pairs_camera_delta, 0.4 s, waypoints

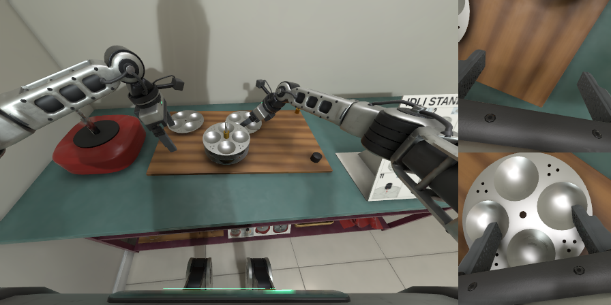R 87 -146 665, -49 22 84, 61 -61 51, 84. L -182 -58 481, 17 60 78, 27 74 -62, 109. Base. Head 0 50. Camera 454, 0 -64 -76

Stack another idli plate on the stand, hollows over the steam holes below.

R: position x=+63 y=+35 z=-21 rotation rx=-0.4 ry=+1.2 rz=-0.1 grip=-1 | L: position x=+0 y=+0 z=+1 rotation rx=-0.1 ry=-0.2 rz=-0.2 | base forward=+0 left=+0 turn_left=+0.0
